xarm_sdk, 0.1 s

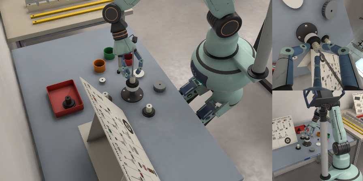R 426 45 901, -9 50 -86, -12 85 51, 39, tips 0 -32 147, 23 10 145, -23 12 146. Base. Camera 768 804 1712, -29 -61 -74, -91 41 2
arm.set_servo_cartesian([425.7, 44.6, 901.5, 149.3, -0.8, -171.7])
arm.set_gripper_position(236)
arm.move_thumb(0.0, -32.2, 146.7)
arm.move_index(22.7, 10.3, 145.4)
arm.move_middle(-23.1, 12.2, 145.7)
base.move(0.0, 0.0, 0.0)

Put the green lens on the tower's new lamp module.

arm.set_servo_cartesian([426.4, 11.6, 912.5, 149.3, -0.8, -171.8])
arm.set_gripper_position(452)
arm.move_thumb(0.0, -46.2, 146.6)
arm.move_index(40.4, 21.8, 146.1)
arm.move_middle(-39.8, 23.0, 146.4)
base.move(-0.2, 0.2, 0.0)
